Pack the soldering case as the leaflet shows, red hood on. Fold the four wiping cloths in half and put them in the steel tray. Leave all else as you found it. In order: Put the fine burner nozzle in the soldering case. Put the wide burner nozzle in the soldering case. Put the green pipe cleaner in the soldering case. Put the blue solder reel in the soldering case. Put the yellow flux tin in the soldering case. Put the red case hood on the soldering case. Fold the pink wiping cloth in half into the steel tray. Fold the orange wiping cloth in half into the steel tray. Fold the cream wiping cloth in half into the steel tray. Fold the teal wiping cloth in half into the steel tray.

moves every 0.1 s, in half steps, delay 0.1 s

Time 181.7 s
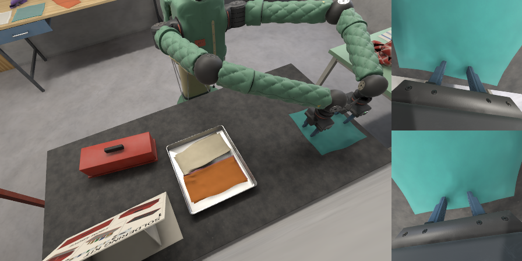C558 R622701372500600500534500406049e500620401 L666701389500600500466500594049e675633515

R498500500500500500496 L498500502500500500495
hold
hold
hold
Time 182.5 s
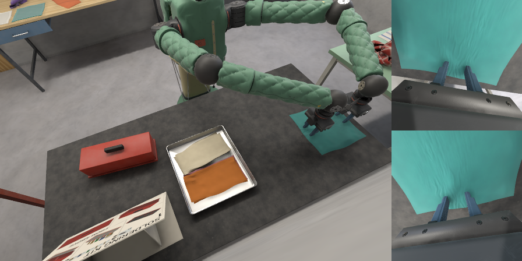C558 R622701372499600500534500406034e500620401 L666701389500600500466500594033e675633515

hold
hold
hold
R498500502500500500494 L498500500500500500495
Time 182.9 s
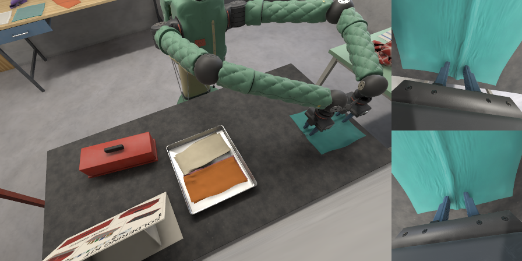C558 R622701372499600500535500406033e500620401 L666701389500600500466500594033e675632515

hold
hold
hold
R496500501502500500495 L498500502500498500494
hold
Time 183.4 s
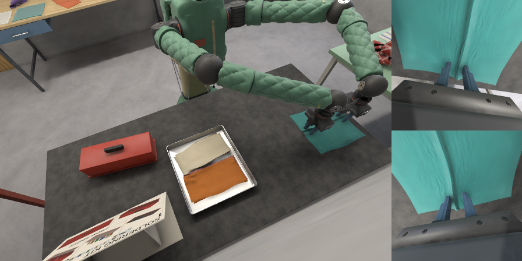C558 R622701372499600500535500406023e500620401 L666701389500600500466500594022e675632515

L498500502500500500500
hold
R496500503500502500494 L498500502500500500494
hold
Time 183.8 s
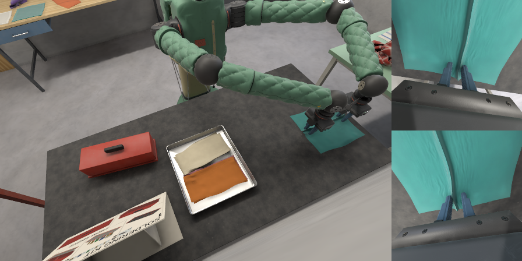C558 R622701372500600501535501406017e500620401 L667701389500600500466500594017e675632515

hold
hold
R496500501500500500492 L496500503500500500492
R496500501500500500492 L496500503500500500492
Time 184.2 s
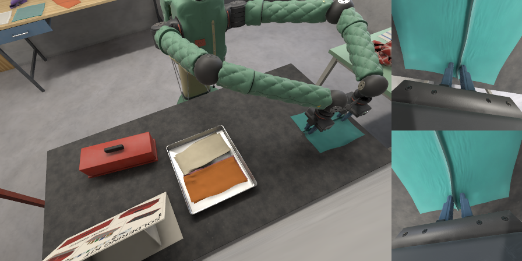C558 R622701372500600500534501406010e500620401 L666701389500600500465500594009e675632515

L498500500500500500495
hold
hold
hold
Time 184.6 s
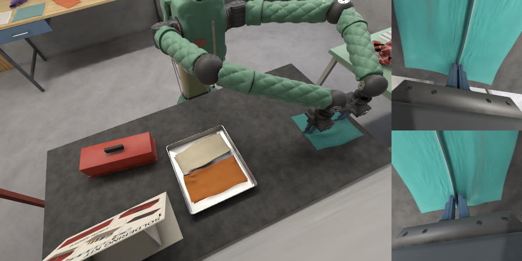C558 R622701372500600500534500406009e500620401 L666701389500600500465500594002e675632515

hold
hold
L498500500500500500490
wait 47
R496498501 L498498500
R496494501 L498494500
R496490501 L498488500
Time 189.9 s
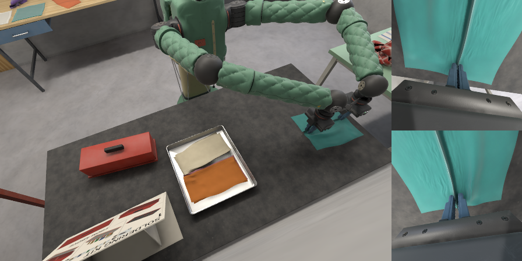C558 R622701372500600500534501406009e500620401 L666701389500600500465500594002e675632515

R496484501500500500495 L498482502
R496478503 L496476503
R496474503 L496474503
R498470502 L498470502
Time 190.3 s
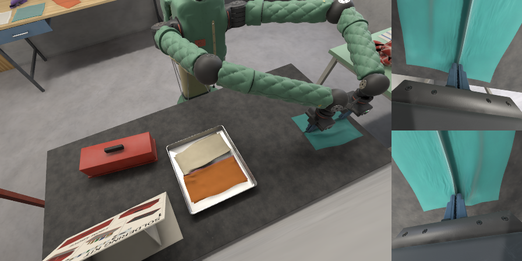C558 R622699372500600501534501406003e500619401 L666699389500600500465500594002e675632515

R498470500e520504511 L498472502
R498480500 L498480500
hold
R496498503
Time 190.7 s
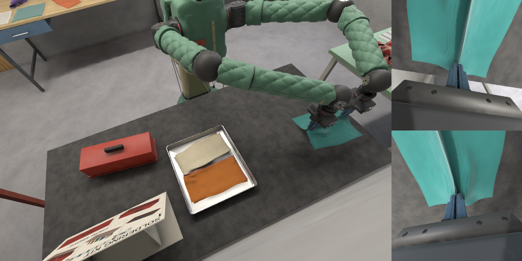C558 R622694372499600500534501406003e500617402 L666694389500600500465500594002e675630516

hold
hold
hold
R496488501 L498486502e494496487
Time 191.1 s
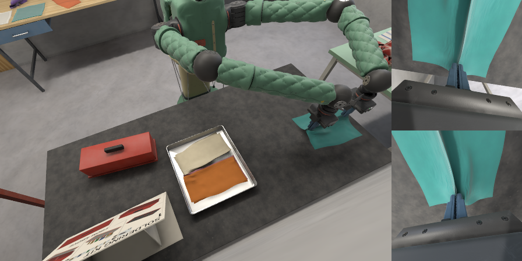C558 R622694372499600501534501406003e499616402 L666694389500600500465500594002e675630516

R498478500 L498476502
R498464500 L496464501
R496456503 L496456501
R496444503e519492513 L498442500
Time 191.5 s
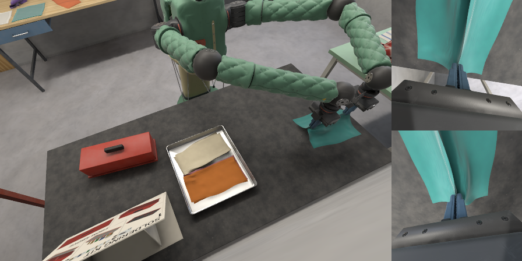C558 R622690372499600501534501406003e499615402 L666690389500600500465500594002e675628516

R496434503 L498434502
R498430500 L498430502
R498430500 L498428502e489478484
R498430500 L496428501
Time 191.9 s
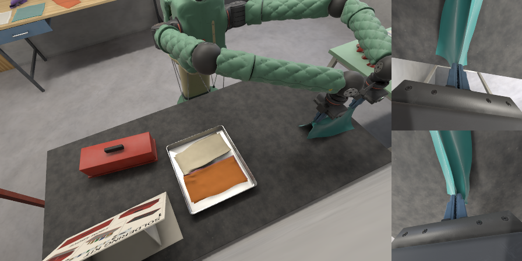C558 R622677372499600501534501406003e499609404 L667677389500600500465500594002e674624516

R494430501e521486517 L494432501
R484434501 L486434498
R473440499 L473442499502500500500
R455460496502500502500 L455456498504500499500
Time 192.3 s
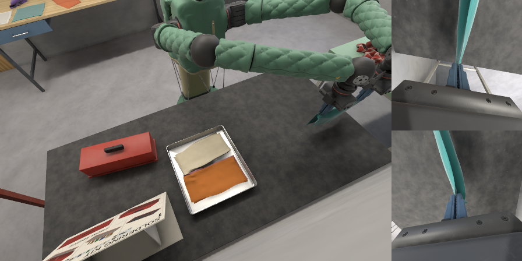C558 R620663372500600500534501406003e498603406 L665664388500600500465500594002e672618515

R440476494504500501500e469500485 L440476496504500501500e484490466
R434490493504500501500e462504480 L434490493504500501500e484494466
R432496494504498501500e460506479 L432494494504500501500e486498464
R432498494505498503500e460510479 L432496496504500501500e486502464
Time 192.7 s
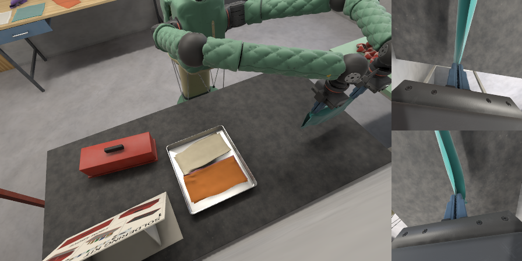C558 R609660370499600503534503406003e487599403 L653659387499600503465497594002e670615512

R430496494505500503500e458510479 L432498496505498503500e486502464
R430496496505500503500e458510481 L430498496505498503500e483502462
R430496494504500501500e456510481 L430496496504500501500e481502461
R432498494504500501500e456512483 L432496496504500501500e481502461
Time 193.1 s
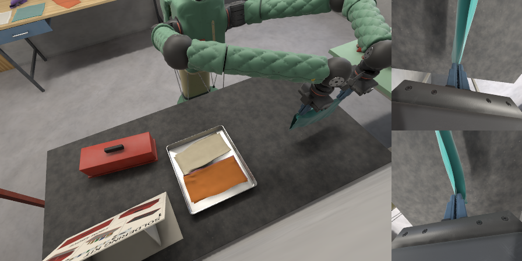C558 R593660369497600506535507406003e471597398 L638660386498600506465493593002e667613507

R432498494504500501500e458512483 L432496496504500501500e481502459
R430496494507500503500e456512483 L430496494505500503500e478502457
R432496494e459514485 L432496496505500503500e479504459
R432498494505498503500e457514487 L430498496504500501500e476502457
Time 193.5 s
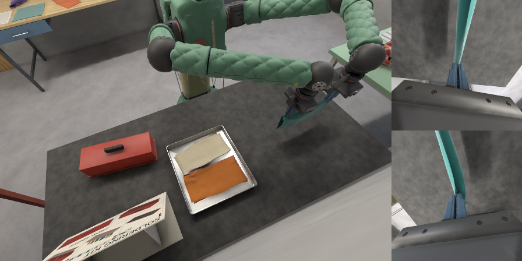C558 R581659368496599509535510407003e462596396 L626659385496600509465491593002e664612503

R432498496504498501500e457512489 L432498496504500501500e476502457
R432496496504500501500e457512489 L432496496504498501500e476502456
R430496494504500501500e456514490 L432496494504498501500e474504456
R432496494505500503500e457514489 L432496496504500501500e472504458
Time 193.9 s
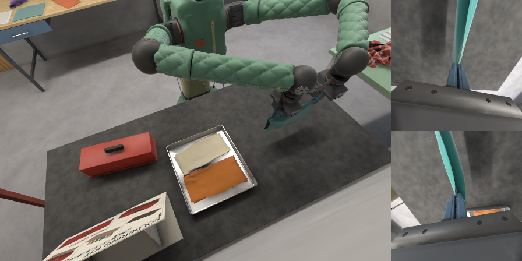C558 R566660366495599512535513407003e446596394 L610659384496599512464487592002e660610495

R432498494505500503500e458516491 L432498494505500503500e472504454
R432496494505500503500e458514491 L432498496505500503500e470504455
R430498494504498501500e456514494 L430498496504500501500e469504453
R432496494504498501500e456514494 L430496496504500501500e467504453
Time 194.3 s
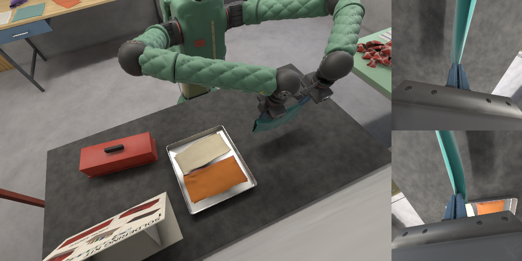C558 R552660365493599515535517408003e434597393 L597660382494599515465484592002e655609489

R432496494504500501500e457516495 L430496494504500501500e467504453
R432498494505500503500e459518495 L432498496505500503500e465506453
R430498496505500503500e457518497 L432498496504500501500e465506453
R432498496505500503500e459516499 L434496495504498501500e466506455
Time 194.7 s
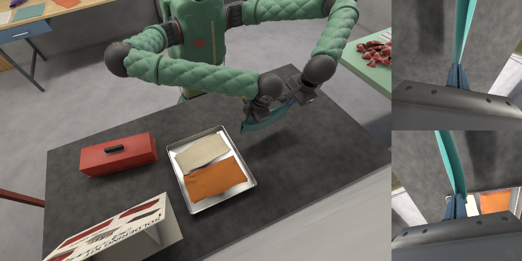C558 R538660363492598518535520409003e422598394 L583660381493598518465481592002e649608482

R434496495504500501500e459516499 L432496496504498501500e463506454
R432498494504498501500e457516499 L432498496505500503500e461508454
R432496494505498503500e460516501 L432498496505500503500e461508454
R432496496505500503500e462516501 L434498495504500501500e459508454
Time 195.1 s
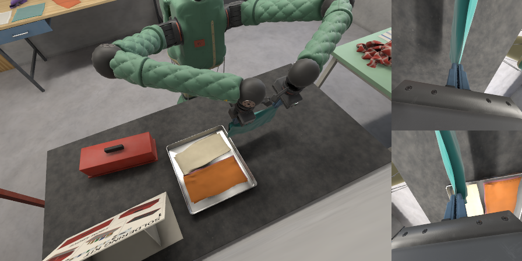C558 R524660362491597521536523409003e411599395 L569660380491597521464477591002e642607475

R434496495505500503500e462518503 L435498497504500501500e460508456
R436498495504500501500e462518503 L435496497504500501500e458508457
R437498497504500501500e464518504 L437496497505498503500e460508458
R435496497505500503500e464516504 L434496495e456510457
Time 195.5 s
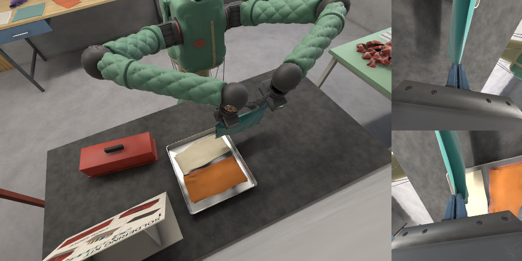C558 R511660360490597524535526410003e399601397 L555660378491597524464474590002e635606468

R434496495505498503500e464516504 L435498497505500503500e456512457
R436496495505498503500e466518504 L435498497504500501500e454510457
R436496495505500503500e465518506 L437498497504500501500e452510458
R437498497505500503500e465518508 L437498497504500501500e452512460
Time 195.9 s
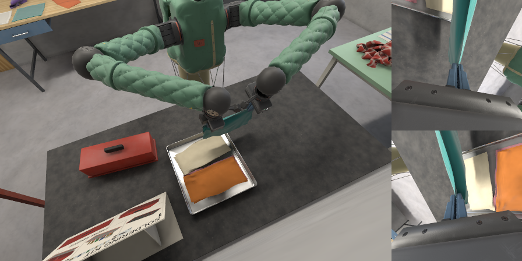C558 R497660359488595527535530411003e390603400 L541660377490596527464471589002e627606461

R434496495504500501500e465516508 L434496495505500503500e450514458
R434496495504500501500e467516508 L434496495e450514460
R434496495505500503500e467518508 L435498497505498503500e448514460
R434498493e469520508 L434498495e444514461
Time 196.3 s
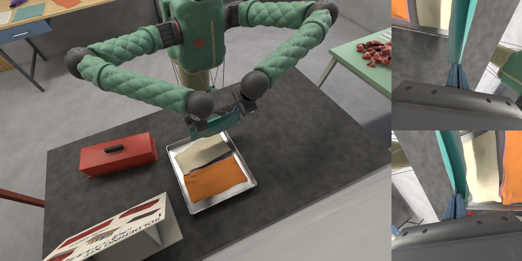C558 R483660358488594530535533412003e380606404 L527660376488595530464468588002e618606455

R437498491505498503500e473518507 L438498493504500501500e442516461
R441500488e475518506 L441500490e442518461
R447502487e479516506 L447502485e445516465
R455502486e482516503 L455502486e450516470
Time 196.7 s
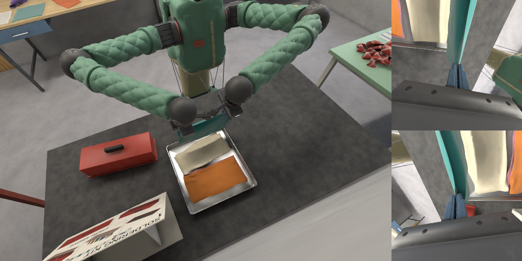C558 R471661355486594532535535413003e372608407 L515660373488594532464466587002e608607449

R461502485e486516502 L459504487e452518472
R470508489e492516499 L470510489e463520476
R479516496e497516496 L479518494e472522479
R490520500e501514494 L490520500
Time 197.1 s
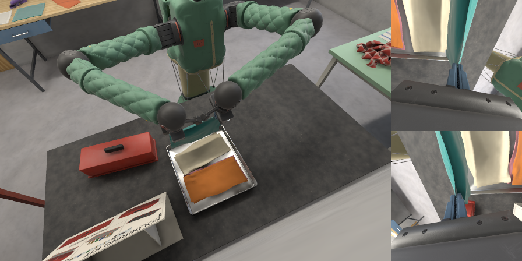C558 R464663352486594532535535413003e369610408 L509662371488594532464466587002e603608446

R496518503 L497518505
R501514504 L501514506
R501510504 L501510504
L500504502
